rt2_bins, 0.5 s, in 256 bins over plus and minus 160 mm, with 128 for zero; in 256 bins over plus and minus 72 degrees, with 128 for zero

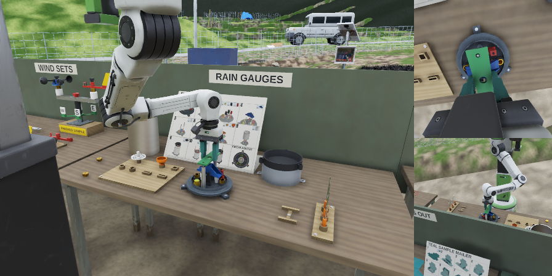R 700 -1 124, 0 0 -100, -6 -100 0, 39. Base. Camera -235 -360 548, 88 35 -33, 37 -93 0

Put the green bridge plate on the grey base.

0 128 128 120 128 128 128 165 128 128 128
